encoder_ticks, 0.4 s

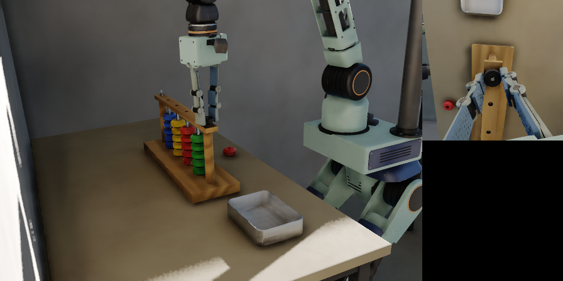R joints -7 16 0 90 0 74 79, 508 60 209, 0 0 -100, 95 31 1, 29. Torso joints 243. Base. Camera 892 929 484, -39 -86 -34, -90 43 -5
1967,2235,2048,3068,2049,2885,2946,29,243,0,0,2048

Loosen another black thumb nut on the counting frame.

2052,2239,2154,3066,2019,2888,2383,20,243,0,0,2048
